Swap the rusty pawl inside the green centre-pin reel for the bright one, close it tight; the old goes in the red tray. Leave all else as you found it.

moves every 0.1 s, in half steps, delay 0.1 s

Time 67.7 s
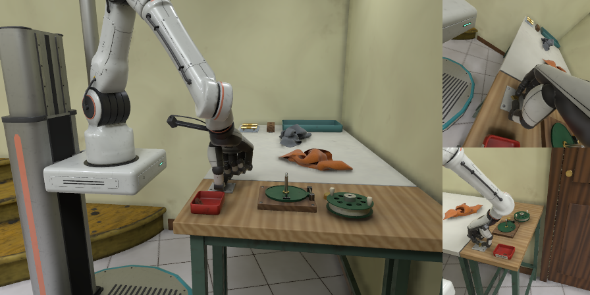C514 R500580458500600500530500595001t524551654i525584655m509562605r486557594l470555584e437443470

Rt500498500i500496501
Rt500501499i500498500m500500499r500500499l500500499
R498506498498498498500t501505497i501495498m500500496r500500496l500501497
R498506498498496498500t501510495i501493496m500500495l501501496
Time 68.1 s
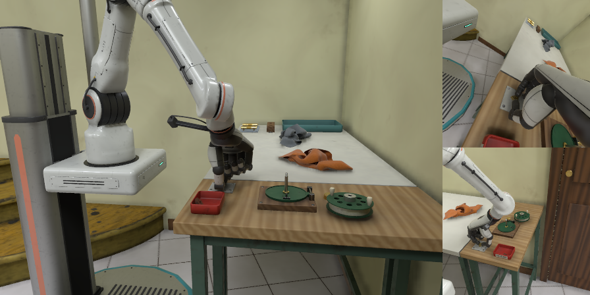C514 R500580458500600500529500596000t524551654i526582655m509562604r486557594l470555584e437443470

R498502498500496500500t501509496m500500495r500500496l501501496
R498498498t501509497i501493498m500500495r500500496l501501496
R498494500m500500496r500500496
R498488500m500500496r500501496l500501497
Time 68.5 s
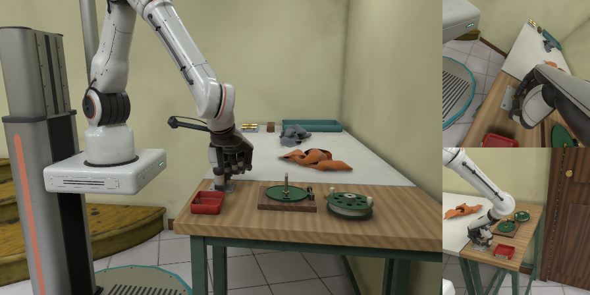C514 R500580458501600500527500596000t525553653i526582655m509562598r486557588l470557579e437443470

R500482500t501509496i502491496m500500496r500501496l500501497
R500466500
R500448500500502500500m500500496r500501496l500501497
R505424495500508498500
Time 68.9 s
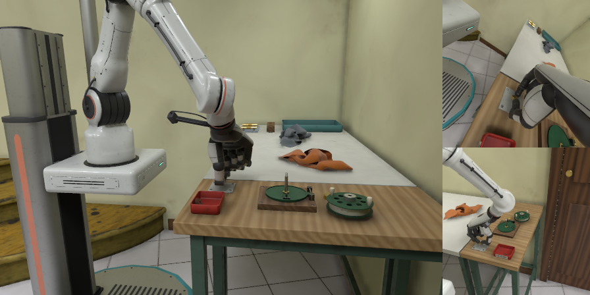C514 R500574458501600500527500596000t525553654i526582656m509562593r486558584l470558575e433441473

R512406488497516494500m500501497r499501497l500501498
R527404477496532490500
R539412467497550484500m500502498r499502498l500501499
R551434455498566478500
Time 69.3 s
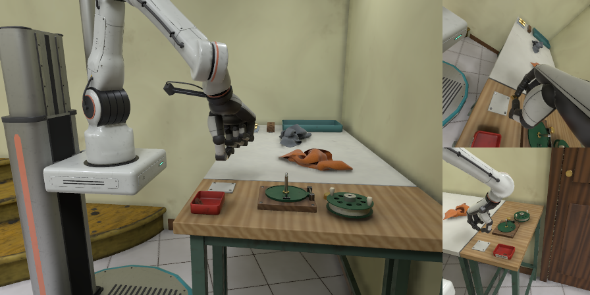C514 R505554454507600497545500589000t525553654i526582656m509563590r486559581l469559573e421436482

R558458449500574476500
R562480445505576479500
R562492445507576485500
R558502449509568494500
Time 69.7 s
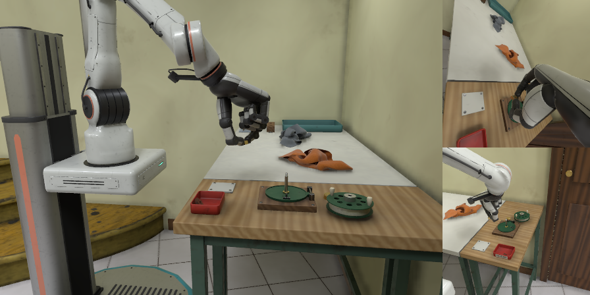C514 R518546442517598493585489552000t524553654i526582656m509564589r485560580l469560572e416435487

R553506456511560504500
R550512461510554509500
R545520464508548509500
R541532469506544509500
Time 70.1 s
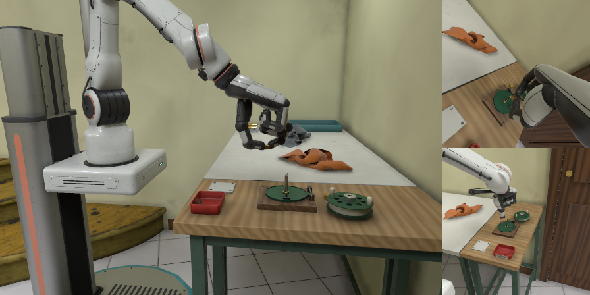C514 R529548433509600496599491510000t524553654i526582656m509564589r485560580l469560572e422436483

R540544471506542509500
R532566474503536506500
R525584480501526504500
R513580492498516502500
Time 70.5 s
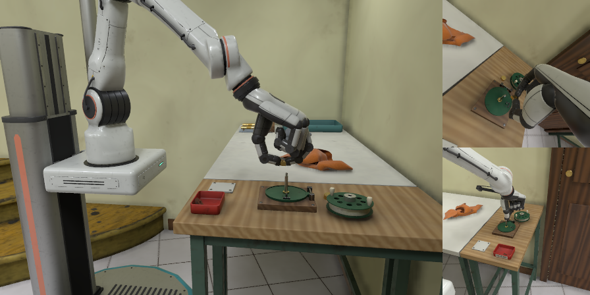C514 R536560426502600501598499481000t524553654i526582656m509564589r485560580l469560572e433440476

R504560497496506501500
R498532500
hold
hold
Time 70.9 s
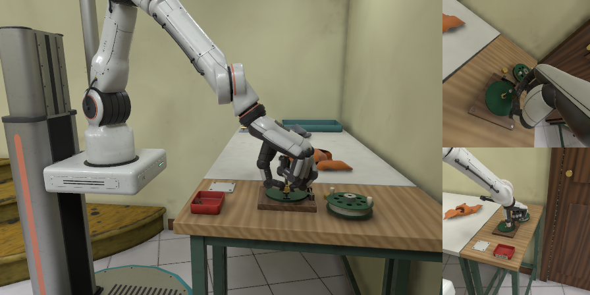C514 R538571425500600500597500476000t524553654i526582656m509564589r485560580l469560572e437442473

hold
hold
R496502503500504500500
R496506503500506500500
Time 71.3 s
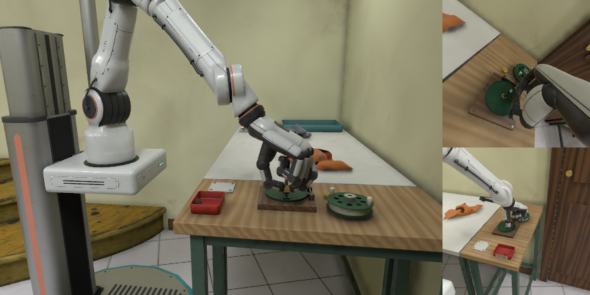C514 R538571425501600500597499476000t524553654i526582656m509564589r485560580l469560572e437442474

R498508500t502509497i501490495r500501499
R498508500
R498508500
R498508500
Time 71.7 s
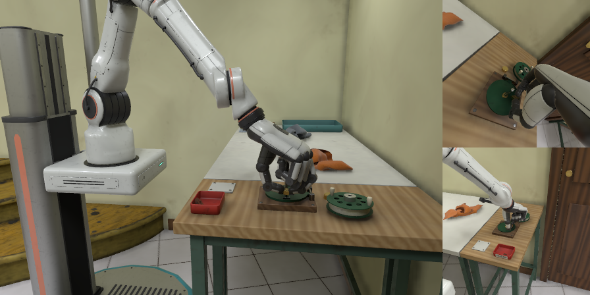C514 R537573425500600500596499474000t525553654i526582656m509564589r486561579l469560572e438442473

R498508500
R498506500
hold
hold
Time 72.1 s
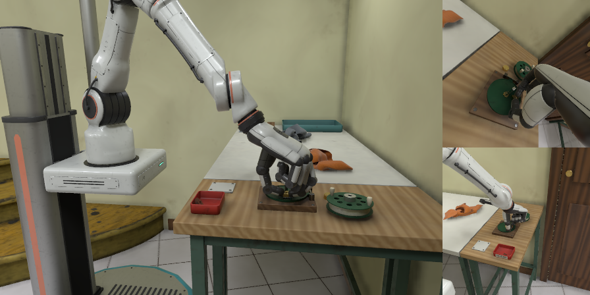C514 R537575425501600500596499474000t525553654i526582656m509564589r486561579l469560572e439443473

Rt500507497i501493497
R498502502500498500500t500502499i500497499
R498502502500496500500t500499500i500501500
R498502500500496500500t500499500
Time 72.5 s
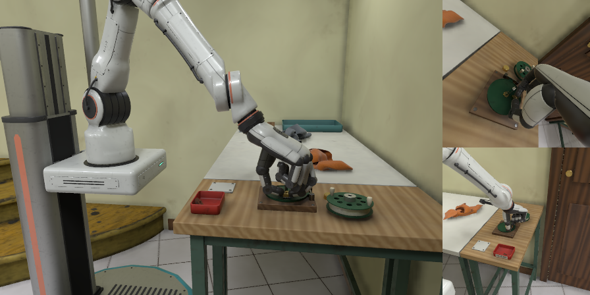C514 R537575425501600500597499475000t525552654i526582655m509564589r486561579l469560572e439443473

Rt500498500i500502500
R498500500500498500500t500498500i499503501
R498490502t500493501i499506501m500499503r500499502l500499502
R498474500500498500500t500494500i499507501m500499508r501496504l500500504
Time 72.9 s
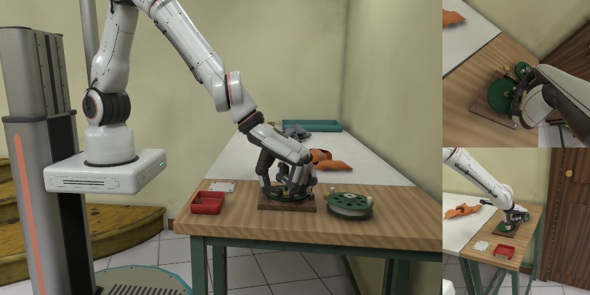C514 R537574426501600500597499477005t525549655i525586656m509564589r486560580l469560573e438443473

R498454500i499504501m500499508r500497509l500498505
R500440500t499499499i500501500m500500509r500499506l501497508
R500434500i500499500m500500508r500500504l501498505
R498438500m500499507r500500503l501500504
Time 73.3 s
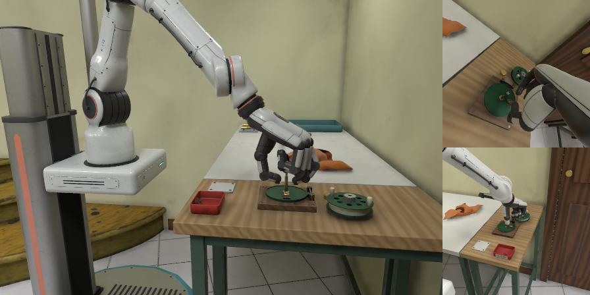C514 R538562426501600499597499477010t524544654i525590656m509563600r486558588l469556581e433440477

R498462500m500499505r500500503l501500502
Rr500500503l500500502
Rr500500503l500499502
R498500500r500500503
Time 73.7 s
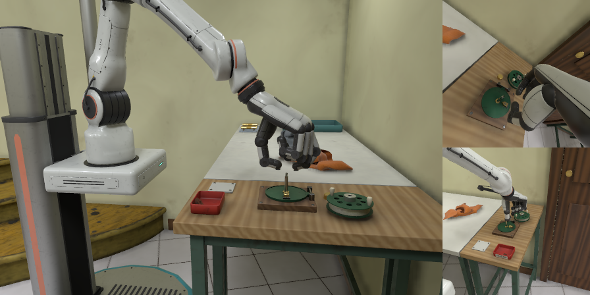C514 R537558426501600500597499477009t524545654i525589656m509561605r486557591l469557583e431439478

Rt500500501l501499501
Rt500495506i500505506m499500506
Rt500480518i498523519m498507531
Rt500458522i501543522m497537561
Rt499452515i508546513m498569564
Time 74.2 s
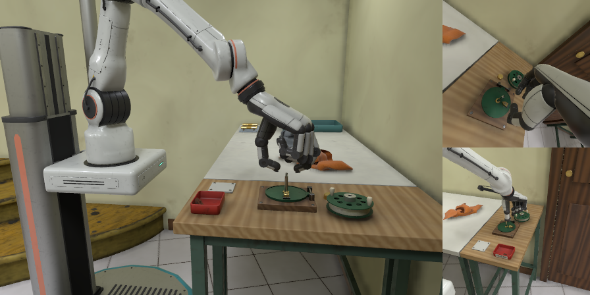C514 R537558426501600500597499477030t524532667i523605671m508563625r486557593l470556584e431439478

Rt499462504i506530502m500579539
Rt498481498i508515498m503546511
Rt498491498i504507498m503525500
hold
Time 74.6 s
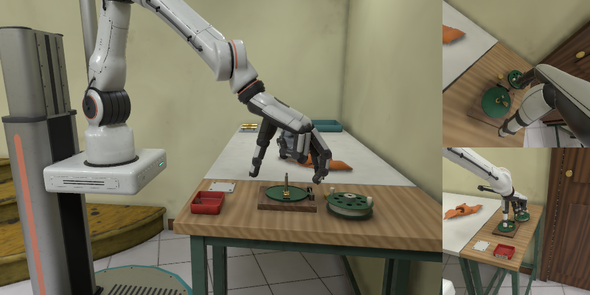C514 R537558426501600500597499477135t523487676i532646678m508641678r486557593l470556584e431439478

hold
R512496498497486496500t500505502i501500500m500496500
R526494496497468492500t500510502i500495500m500489500
R533492492494458491500t500513501i500492499m500489500
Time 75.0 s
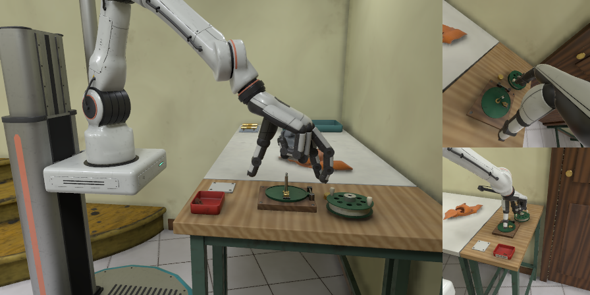C514 R539557425502600498599497485136t522487676i534642679m509646678r486557593l470556584e433440476

R541490489492452489500t500504500m500496500
R549490490490444488500t500503500m500496500
R557490488487434486500t500502500i500507499
R562488485484426487500t500510501i500504501m500494500r500500498l500500498
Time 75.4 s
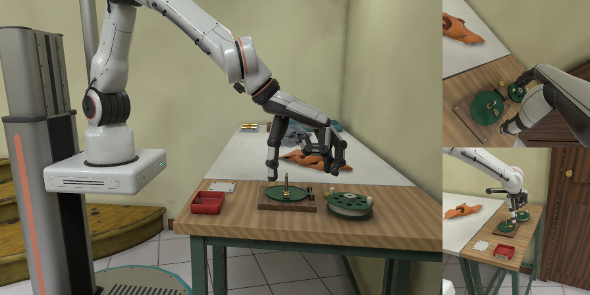C514 R550556423511599493596491526119t522495677i533634678m509637678r486557593l470556584e441445467

R564488485482424487500t500499500i500499500m500501500r500500501l500500501
R564494485478424488500t500503501i500493500m500498500r500500499l500500499
R561502488478430490500t500497499i500502499m500501500r500500502l501500501
R547516490481444493500i500500499
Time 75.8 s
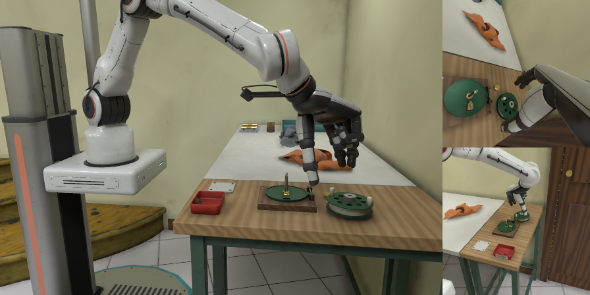C514 R564554419525596486565493575114t522499678i533634678m509635678r486557593l469556584e455458457

R533528492485462496500t500503500i500498500m500497500r499500500l501500500
R518520497491480497500t500499500i500498500m500500499r499500500l500500501
hold
Rm500502500
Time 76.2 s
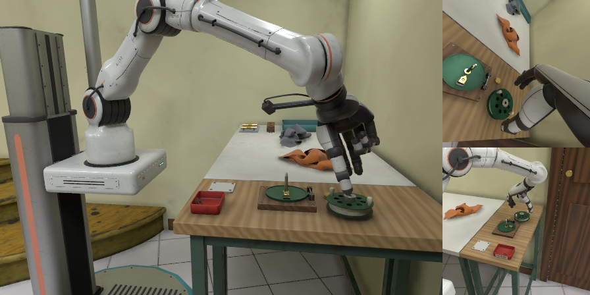C514 R571558417531594484544500590112t522500677i533634678m509634678r485557594l470556584e461465454

hold
R498502500
R498518500
R498536498
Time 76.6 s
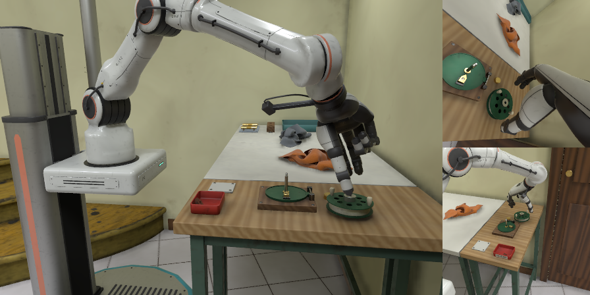C514 R571559417531594484545500589115t522498677i533635678m509635678r485557594l470556585e462465454

R500548500
R498550500
R498546500
R498532500
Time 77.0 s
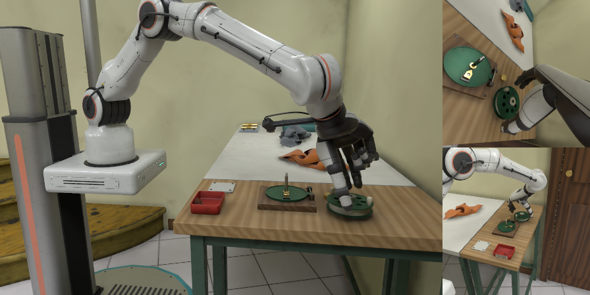C514 R571570417531594485545500589115t522498677i533635678m509635678r485557594l470556585e464469452

R498516500
hold
R498496502
hold
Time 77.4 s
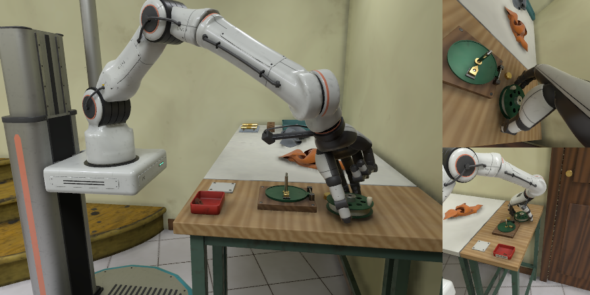C514 R571573417531594484545500589115t522498677i533635678m509635678r485557594l470556585e464469451

hold
hold
R498498500500498500500t500504500i500495500m500494500
R498498500500496500500t500510500i500489500m500489500
Rt500510500i500488500m500488500
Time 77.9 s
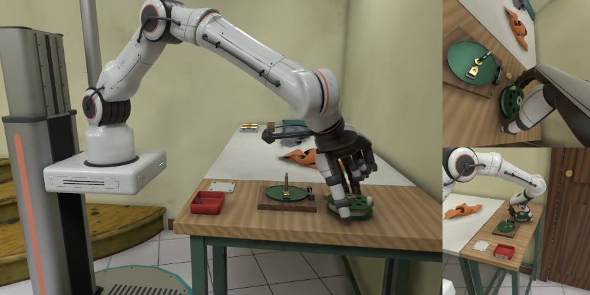C514 R571573417531594485544500590110t522500677i533632678m509632678r485557594l470556585e465470451

R498498500498498500500t500510500i500488500m500488500
R498498500498496500500t500510500i500488500m500488500
Rt500506500i500498500m500498499l500500499
R498498500500498500500t500523499i499493500m500493498r500501496l501500497
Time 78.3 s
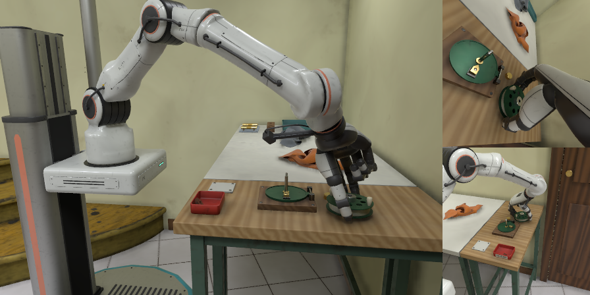C514 R571573417531594485542501591093t522506677i534620678m509621678r485557594l470556585e465470451

R498496500498498500500t502539496i499486499m500486497r500500496l501501496
R498490502498498500500t502541495i499482499m499482497r500500496l501501496
R498480502t503542494i499478498m499478496r500500496l501501496
R496464503t502542494i498477498m499477496r500501496
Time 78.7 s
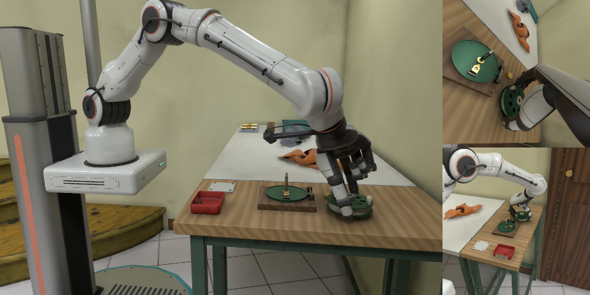C514 R571572417531594484540502591091t522510677i534622678m509623677r486557589l470557580e465470451

R487450506r500501496l501501497
R461442521r500501496l500501497
R435440533502502500500
R418442542502504500500r500501496l500501497
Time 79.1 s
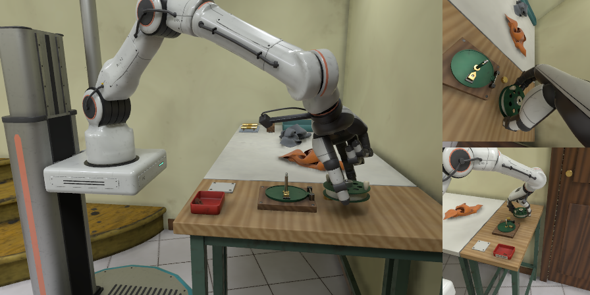C514 R565562420532594484541502591091t522510677i533622678m508622678r486558585l470558576e457459457

R412450545502504502500
R411458548502504502500r500501497l500501497
R412468545r500502498
R429490536503502504500
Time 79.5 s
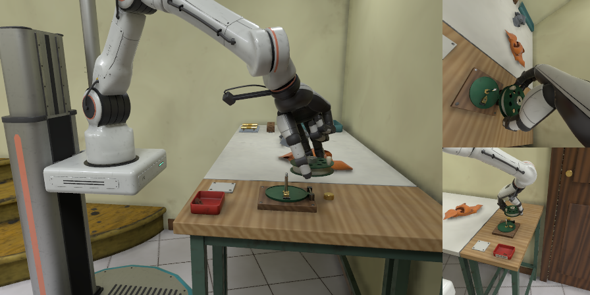C514 R547551430533593483544501590091t522510677i533622678m508622678r486559581l469559573e440445468

R451512525
R478514512r499501499
hold
R498498500
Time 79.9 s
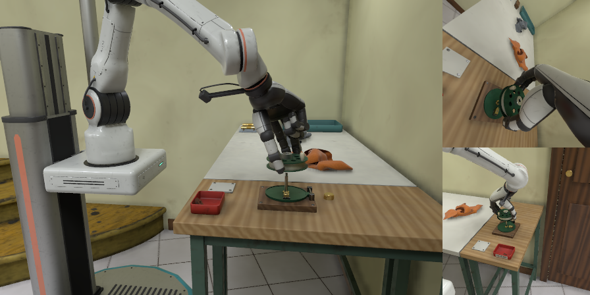C514 R538553434532594484545500589091t522510677i533622678m508622678r486561580l469559572e436442470

hold
hold
R498508502
R496518503
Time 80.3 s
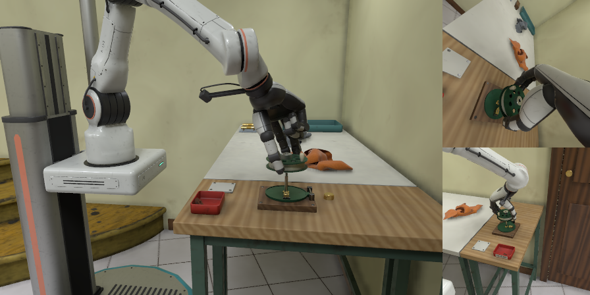C514 R538553434531594484544500590091t522510677i533622678m508622678r485561580l469559572e437443470

R496528501
R498532500
R498536500
R498536500
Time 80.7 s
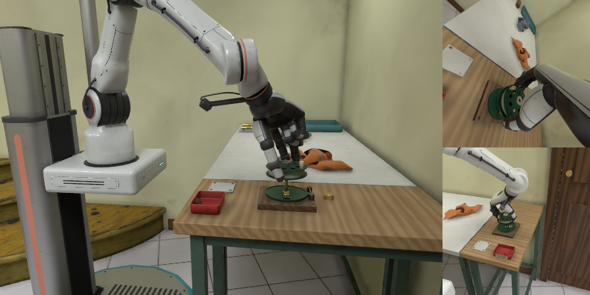C514 R538560434531594485544500590091t521510677i533621678m508622678r485561580l469559572e439444468

R496532501
R496526501
R496516501
hold
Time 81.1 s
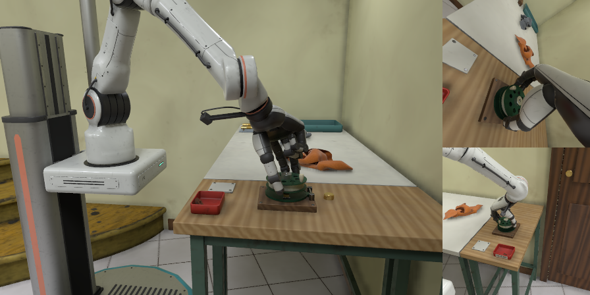C514 R538567434531594485544500590091t521510677i533621678m508622678r485561580l469559572e442446466

hold
Rt502522499i499489500m500489499
R498498500500498500500t501500500i500500501m500499500
R498498500498496500500t500499500i500501500m500501500
R498496500t500499500i500501500m500501500
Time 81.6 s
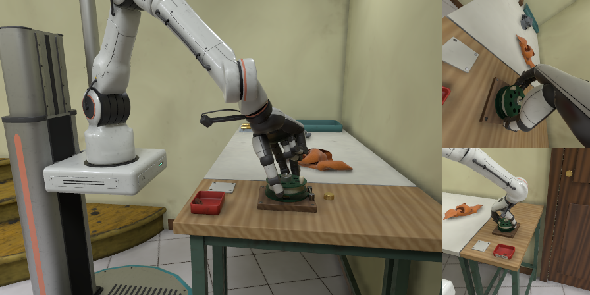C514 R538567434531594485544500590093t521508677i533623678m508623678r485561580l469559572e442446466

R498484500t500499500i500502500m500502500
R498468500t500498500i500502500m500502500
R498446500t500492500i500508500m500509500r500499502l501498503
R502432502i500508500r500497509l500498504
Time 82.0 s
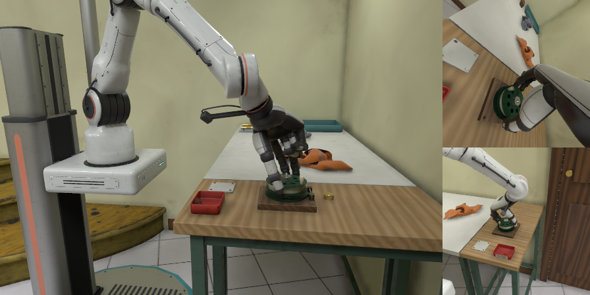C514 R538562434531594484543501590098t521506677i533625678m508626678r485561580l469559572e439444468

R523434504t501495500m501506500r500499507l501497508
R539448505r500499504l500499505
R529474505t500501500r500500503l501500503
Rr500500503l501500502
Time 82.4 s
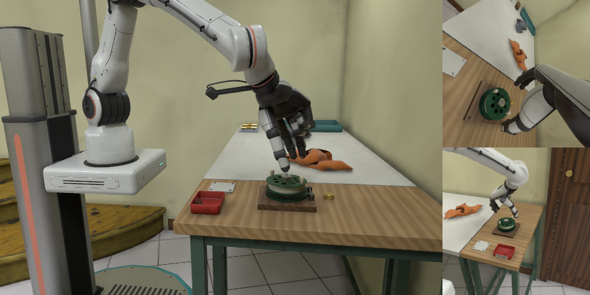C514 R544550435531594484543501590112t521500677i533633678m509633678r486559587l469556580e439444470

Rr500500503l501500502
R498498500r500500503l500500502
Rr500500503l500500502
Rt500498500i498502500m499492499
Rt500494500i495508500m498463487r500499502
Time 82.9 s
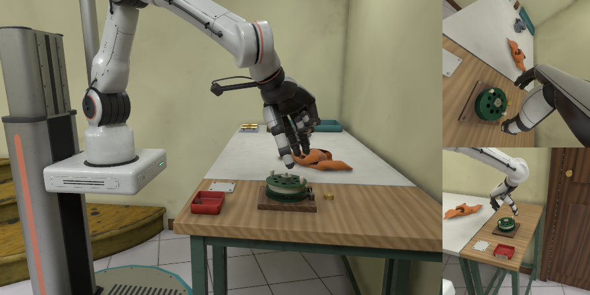C514 R544549435531594484543501590111t521500677i533633678m509633678r486558592l469556583e439444470

Rt500488499i491511499m498441462l501499501
Rt501487499i491510499m500442443
Rt500490499i493508498m502467444l501499501
hold
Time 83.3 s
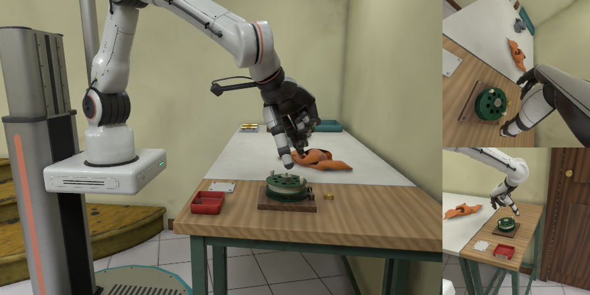C514 R544549435531594484543501590099t521486676i524646677m508567630r486557594l470555584e439444470

hold
Rm500499496
R500498500500498500500t500507502i500497501m500500498
R510504500501494504500t500512502i500492502
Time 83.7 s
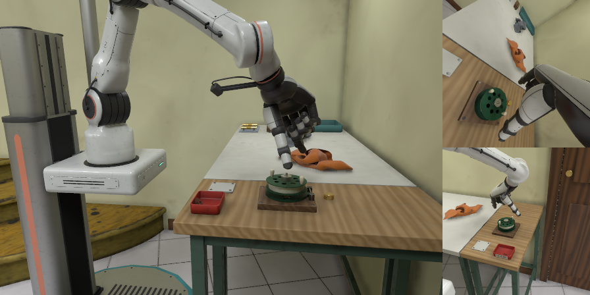C514 R544549435531594484543501590100t521484675i521649676m508562607r486557594l470555584e440444470

R523510502502490510500t501515502i500489502
R529514503502488514500i500489501
R531514503502486514500i500489500
R531514505502486512500t500501498i500489499
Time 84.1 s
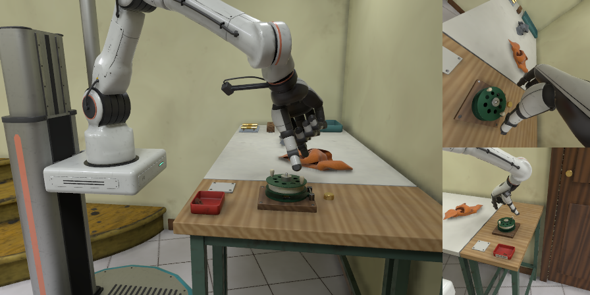C514 R549552436525596488535503594077t522501679i522635678m508562606r486557594l470555584e449450465

R531514503502486512500t499487498i500489500
R529512503502486512500i500488500
R527512504502488510500i500487500
R527512504502490510500t500497500i500488496
